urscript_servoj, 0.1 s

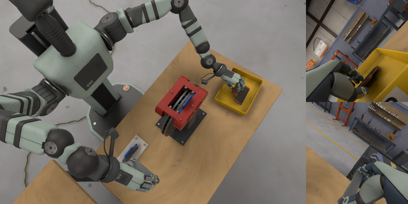R joints 160 20 26 88 22 -36 -6, 569 -157 360, 0 30 -95, 100 1 1, 70, tips 12 0 105, 18 82 106, 4 83 106, -10 80 102. L joints 109 57 30 89 -11 29 -62, 640 399 37, 51 4 -86, -85 -11 -51, 16, tips 12 -22 105, 17 -49 106, 4 -52 105, -11 -52 102. Torso joints 601. Base. Camera 671 -116 1010, -31 21 -93, 77 62 -12
servoj([2.8005, 0.3536, 0.4459, 1.5379, 0.3911, -0.6287, -0.0967]) # right
rq_move(33) # right
set_thumb([0.012, 0.000, 0.105]) # right
set_index([0.018, 0.082, 0.106]) # right
set_middle([0.004, 0.083, 0.106]) # right
set_ring([-0.010, 0.080, 0.102]) # right
servoj([1.9002, 0.9903, 0.5172, 1.5602, -0.2007, 0.5062, -1.0830]) # left
rq_move(205) # left
set_thumb([0.012, -0.022, 0.105]) # left
set_index([0.017, -0.049, 0.106]) # left
set_middle([0.004, -0.052, 0.105]) # left
set_ring([-0.011, -0.052, 0.102]) # left
set_torso([0.601])
set_base([0.000, 0.000, 0.0000])

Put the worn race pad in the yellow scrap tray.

rq_move(80) # right
set_thumb([0.015, 0.041, 0.100]) # right
set_index([0.017, 0.052, 0.106]) # right
set_middle([0.003, 0.069, 0.105]) # right
servoj([1.9018, 0.9904, 0.5180, 1.5590, -0.1983, 0.5037, -1.0815]) # left
rq_move(169) # left
set_thumb([0.013, -0.019, 0.104]) # left
set_index([0.017, -0.059, 0.105]) # left
set_middle([0.004, -0.055, 0.105]) # left
set_ring([-0.011, -0.055, 0.102]) # left
set_base([0.000, 0.000, 0.0001])
